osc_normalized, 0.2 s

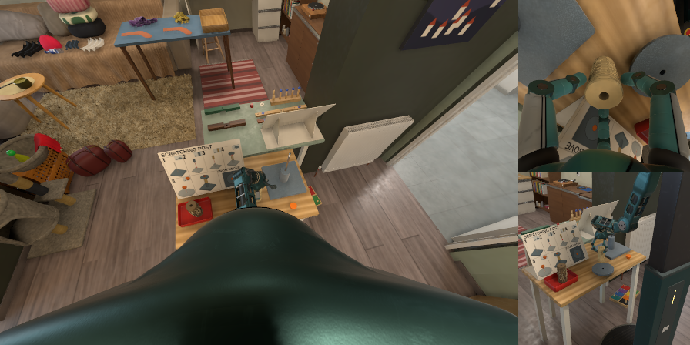R 479 -9 107, -1 0 -100, -55 84 0, 60, tips 0 -39 152, 33 19 152, -33 19 152. Base. Camera 97 -3 971, 50 -2 -87, -4 -100 0

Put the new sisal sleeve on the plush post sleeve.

[0.001, 0.002, -0.024, 0.000, 0.000, 0.000, 0.11, 0.000, -0.018, 0.003, 0.026, 0.020, 0.003, -0.021, 0.016, 0.003, 0.000, 0.000, 0.000]
